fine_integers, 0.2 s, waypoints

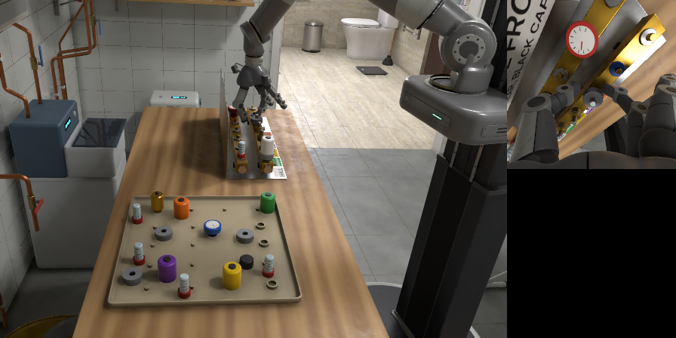R 433 -503 78, -2 0 -100, -91 -42 2, 38, tips 0 -32 176, 30 119 162, 0 29 178, -30 125 156. Base. Camera 891 944 677, -28 -84 -47, -96 28 6
43319,-50291,7837,26379,-16864,-231,3808,0,-3235,17611,3034,11883,16208,0,2903,17786,-3034,12511,15642,0,0,0

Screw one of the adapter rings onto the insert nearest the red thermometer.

42222,-46346,7923,26451,-16749,-96,3732,0,-3135,17611,3034,12429,15654,0,2962,17798,-3034,12513,15639,-15,0,-10
